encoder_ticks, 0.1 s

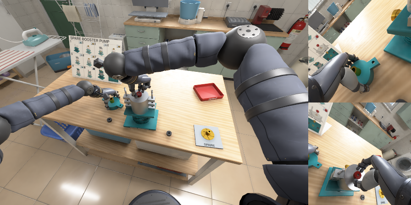R joints 106 6 -103 92 73 -95 118, 540 17 209, 0 0 -100, 84 -55 0, 29, tips 15 24 124, 24 68 125, 6 68 125, -10 40 66, -21 39 60. L joints 74 39 -93 72 82 -38 1, 665 192 23, 0 0 -100, -83 55 0, 84, tips 15 2 124, 21 -97 126, 4 -98 125, -13 -93 122, -27 -92 108. Torso joints 757. Base. Head -6 48. Camera 129 -9 587, 67 -7 -74, -11 -99 0
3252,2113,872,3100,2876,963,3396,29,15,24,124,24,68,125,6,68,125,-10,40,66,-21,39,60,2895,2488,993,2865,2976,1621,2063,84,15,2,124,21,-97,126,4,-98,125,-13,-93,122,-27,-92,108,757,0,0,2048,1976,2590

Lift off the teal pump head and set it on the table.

3250,2113,871,3101,2873,964,3398,23,15,27,124,24,63,125,6,63,125,-10,40,66,-21,39,60,2894,2489,991,2868,2969,1623,2075,88,15,4,124,22,-100,126,4,-101,125,-13,-97,122,-27,-95,107,757,0,0,2048,1977,2590
